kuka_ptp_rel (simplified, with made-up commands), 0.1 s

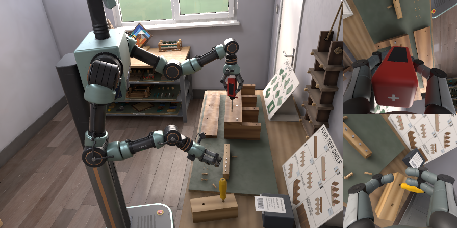R joints -23 7 123 -7 -53 56, 463 -290 1000, 73 -13 -67, 39 -72 57, 22, tips 0 -20 129, 12 19 131, -12 19 131. L joints 52 -10 61 -4 -112 -29, 645 139 1130, 3 -4 -100, -82 57 -5, 35, tips 0 25 144, 12 -27 147, -12 -27 147. Torso joints 887. Base. Camera 285 -1157 1784, 1 86 -51, 99 -7 -10

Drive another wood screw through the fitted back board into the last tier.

R: PTP_REL {A1 -0.10, A2 0.24, A3 0.05, A4 0.11, A5 0.06, A6 0.20}
R: GRIP(21.9)
L: PTP_REL {A1 -0.08, A2 -0.12, A3 0.21, A4 -0.14, A5 -0.11, A6 0.02}
L: GRIP(20.1)
